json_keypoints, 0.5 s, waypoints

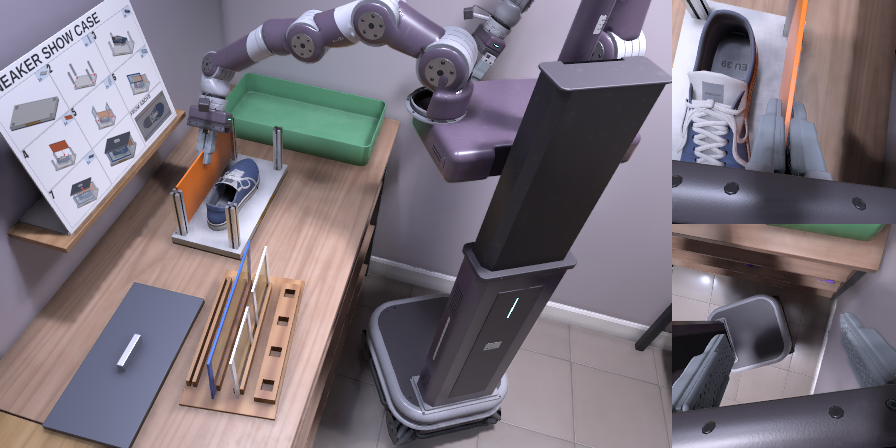R 352 -31 279, -2 43 -90, 99 -12 -7, 94. L 255 683 148, -50 28 -82, 48 88 0, 7. Base. Camera -807 670 993, 66 -22 -71, -24 -97 7
{"right": {"points": [353.9, -82.8, 387.6, 295.4, -24.2, 283.7, 408.3, -37.5, 275.2]}, "left": {"points": [315.5, 650.2, 245.9, 261.8, 695.5, 147.7, 248.5, 671.4, 147.7]}, "base": [0.0, 0.0, 0.000]}

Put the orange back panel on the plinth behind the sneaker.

{"right": {"points": [353.8, -83.0, 387.5, 295.4, -24.4, 283.6, 408.3, -37.7, 275.2]}, "left": {"points": [315.0, 650.6, 236.0, 259.6, 692.5, 137.6, 249.9, 674.8, 137.6]}, "base": [0.0, 0.0, -0.001]}
